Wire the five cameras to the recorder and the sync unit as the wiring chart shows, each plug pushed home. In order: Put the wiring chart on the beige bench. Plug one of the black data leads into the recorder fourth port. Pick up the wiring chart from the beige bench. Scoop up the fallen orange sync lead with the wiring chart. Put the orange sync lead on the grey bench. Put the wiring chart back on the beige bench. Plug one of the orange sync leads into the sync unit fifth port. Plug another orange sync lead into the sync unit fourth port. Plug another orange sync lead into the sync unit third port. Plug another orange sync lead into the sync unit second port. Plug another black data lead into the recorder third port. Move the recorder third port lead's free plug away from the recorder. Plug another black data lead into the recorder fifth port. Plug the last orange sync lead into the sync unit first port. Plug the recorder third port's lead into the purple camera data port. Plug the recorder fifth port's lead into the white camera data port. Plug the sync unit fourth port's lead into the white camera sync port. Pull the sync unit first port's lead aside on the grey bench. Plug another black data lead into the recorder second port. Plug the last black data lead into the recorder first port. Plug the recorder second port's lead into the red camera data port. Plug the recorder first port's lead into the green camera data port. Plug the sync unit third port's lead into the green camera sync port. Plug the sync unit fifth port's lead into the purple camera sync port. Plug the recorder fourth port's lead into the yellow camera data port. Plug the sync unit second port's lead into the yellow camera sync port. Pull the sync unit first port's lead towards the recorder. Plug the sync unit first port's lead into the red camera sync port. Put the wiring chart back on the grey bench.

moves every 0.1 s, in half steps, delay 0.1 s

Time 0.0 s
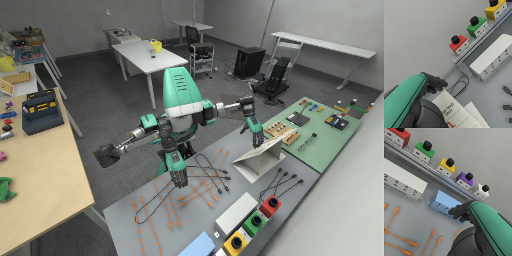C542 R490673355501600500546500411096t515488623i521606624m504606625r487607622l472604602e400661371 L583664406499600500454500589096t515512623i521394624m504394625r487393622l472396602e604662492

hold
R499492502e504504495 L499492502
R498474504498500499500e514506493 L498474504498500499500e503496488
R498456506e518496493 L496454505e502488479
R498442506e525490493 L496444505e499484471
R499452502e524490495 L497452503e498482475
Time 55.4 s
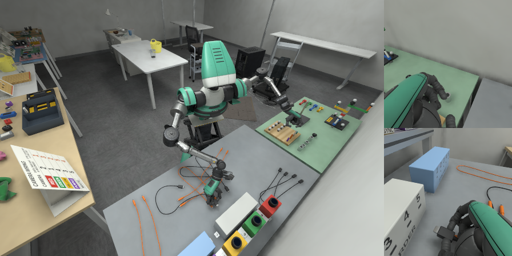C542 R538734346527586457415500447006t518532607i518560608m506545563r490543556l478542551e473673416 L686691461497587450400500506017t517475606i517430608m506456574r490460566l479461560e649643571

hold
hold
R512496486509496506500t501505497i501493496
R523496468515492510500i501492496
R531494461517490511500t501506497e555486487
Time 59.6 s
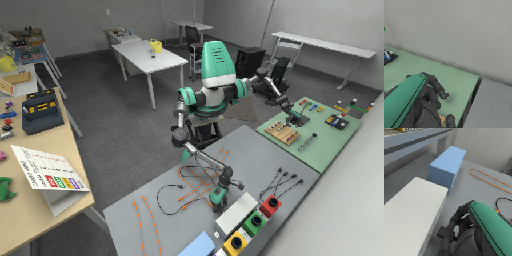C542 R545734337522593469419500441006t519532607i518560608m506545563r490543556l478542551e486672414 L686691461497587450400500506017t517475606i517430608m506456574r490460566l479461560e649643571

hold
R500500500497498497500
R502500501491496494500
R502500501490496492500
R502498501490494492500
R500498500
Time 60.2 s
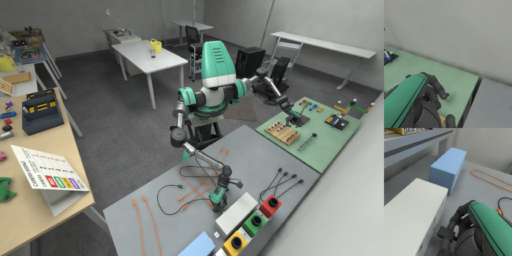C542 R545734337525590466420500440006t519532607i518560608m506545563r490543556l478542551e484672414 L686691461497587450400500506017t517475606i517430608m506456574r490460566l479461560e649643571

hold
hold
hold
R501500498
R501500498498500499500
R501500496
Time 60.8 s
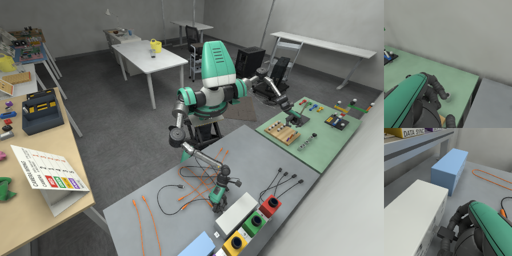C542 R546734336528589464421500439006t519532607i518560608m506545563r490543556l478542551e482673414 L686691461497587450400500506017t517475606i517430608m506456574r490460566l479461560e649643571

R501500496
R504500495
R504498495
R504498495t500506497
R504498495t500508496i502490495
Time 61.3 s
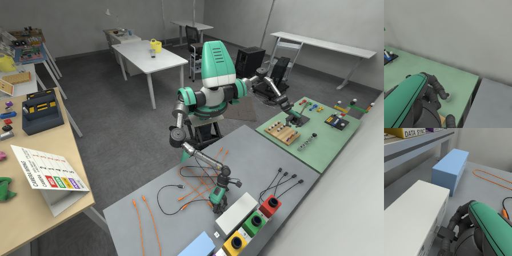C542 R546734336528589463421500439006t519532607i518560608m506545563r490543556l478542551e483673414 L686691461497587450400500506017t517475606i517430608m506456574r490460566l479461560e649643571

R504500495t501509495i502489494
Rt501511495i502488493
Rt502512494i503486492
Rt502514493i503485491
R503498497
